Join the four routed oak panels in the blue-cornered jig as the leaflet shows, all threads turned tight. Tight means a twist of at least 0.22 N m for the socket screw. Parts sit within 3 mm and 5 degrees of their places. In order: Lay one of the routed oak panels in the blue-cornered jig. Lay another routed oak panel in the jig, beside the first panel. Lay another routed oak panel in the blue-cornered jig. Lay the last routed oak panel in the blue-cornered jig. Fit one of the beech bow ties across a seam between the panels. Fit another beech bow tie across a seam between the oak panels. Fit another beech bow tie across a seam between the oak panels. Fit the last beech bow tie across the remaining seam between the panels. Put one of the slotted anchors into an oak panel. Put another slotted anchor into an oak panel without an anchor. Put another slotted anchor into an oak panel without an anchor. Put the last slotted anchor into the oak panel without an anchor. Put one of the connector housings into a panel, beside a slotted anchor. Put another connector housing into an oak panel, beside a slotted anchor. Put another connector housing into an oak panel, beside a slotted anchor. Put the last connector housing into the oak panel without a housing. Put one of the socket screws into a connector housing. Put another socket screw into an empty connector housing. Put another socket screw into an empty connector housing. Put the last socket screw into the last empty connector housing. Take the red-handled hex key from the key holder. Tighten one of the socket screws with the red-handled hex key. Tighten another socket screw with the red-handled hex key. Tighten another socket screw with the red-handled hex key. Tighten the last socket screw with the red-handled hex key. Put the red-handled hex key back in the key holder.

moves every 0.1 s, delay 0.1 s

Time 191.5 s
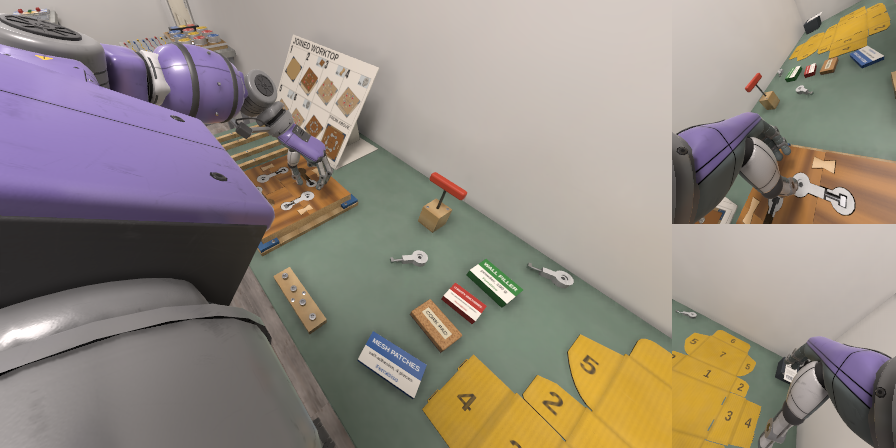C549 R603528177500600500589500545096t515488623i521606624m504606625r487607622e537510115 L485604373499600498402499519033t515477625i524429625m507430626r490460566e420529329 E553549

L545500465507500500500t501495499i500503500m500503499
L549502463507500500500t500498500m500502500
L549502464506500499500t500497499m500502499
L550502465506500499500t500493499i499503499m499504499r500500498
L552503466507499500500t500499500i500501500m499500500r500500501
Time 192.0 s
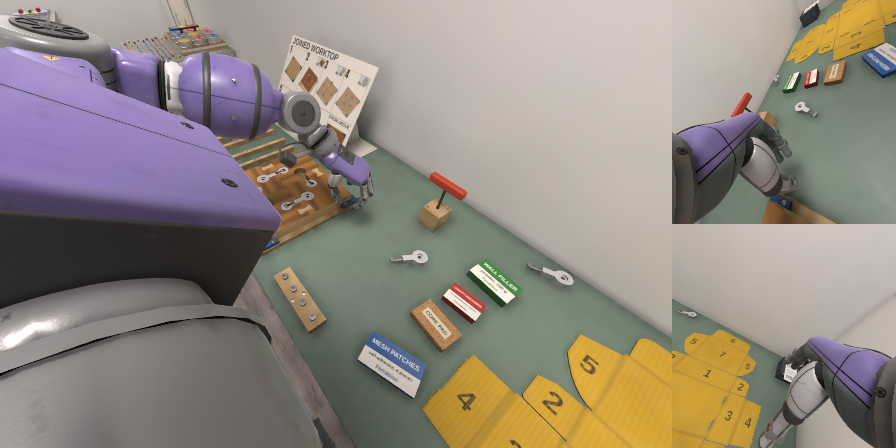C549 R603528178500600500589500545096t515488623i521606624m504606625r487607622e537510115 L507604356499600510402497519026t515474624i524433625m507433625r490460566e422529331 E553549

L554503469507499500500t500501501m500499501r500500501
L554502472507499499500e538527517
L554502474508500499500t500502500
L554502475508500500500
L555503475507499500500
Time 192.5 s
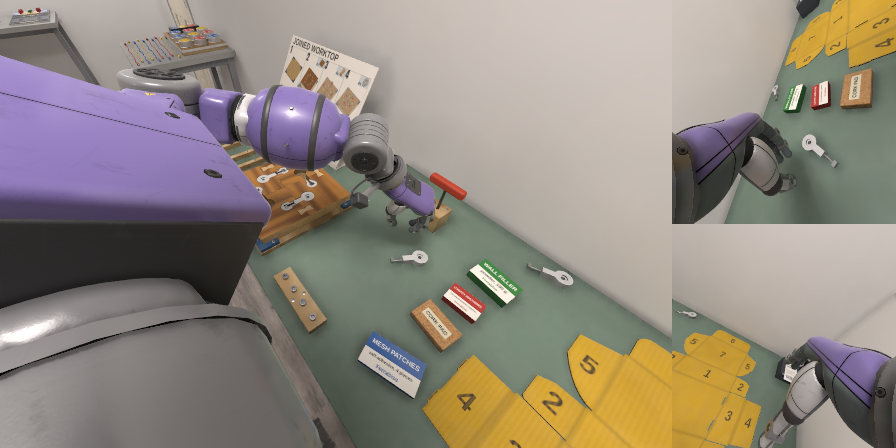C549 R603528178500600500589500545096t515488623i521606624m504606625r487607622e537510115 L539606339499597524402495518024t515473624i524434625m506433626r490460566e440543339 E553549

L557502476507500499500
L557502479507500500500e562522500
L558503480507500500500e565518495
L558503481508500500500e563514489
L559503482508500499500e562511484
